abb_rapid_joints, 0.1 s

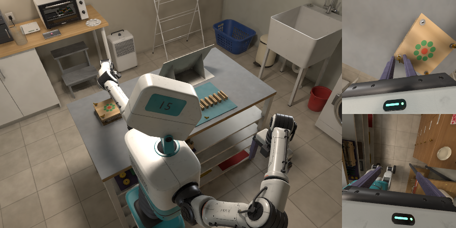R joints -15 138 46 101 140 -98 41, 359 -254 1239, 0 0 -100, 0 -100 0, 128. L joints 23 108 -80 44 -35 70 59, 96 820 939, 0 0 -100, -75 -66 0, 30. Torso joints 388. Base. Camera -210 -572 2132, 33 62 -72, 86 -50 -4
T_ROB_R: MoveAbsJ [-15.4,138.1,46.0,100.6,139.8,-98.0,41.0], vmax, fine, tool0;
T_ROB_R: g_MoveTo 128.0;
T_ROB_L: MoveAbsJ [22.8,108.1,-79.8,43.7,-34.9,70.1,58.7], vmax, fine, tool0;
T_ROB_L: g_MoveTo 30.0;
Set_torso [387.8];
Set_base [0.0,0.0,0.0];

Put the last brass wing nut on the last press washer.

T_ROB_R: MoveAbsJ [-15.4,138.1,45.9,100.6,139.8,-98.0,41.0], vmax, fine, tool0;
T_ROB_L: MoveAbsJ [22.4,109.0,-78.8,43.8,-35.2,71.1,58.8], vmax, fine, tool0;
Set_base [0.2,0.0,0.0];
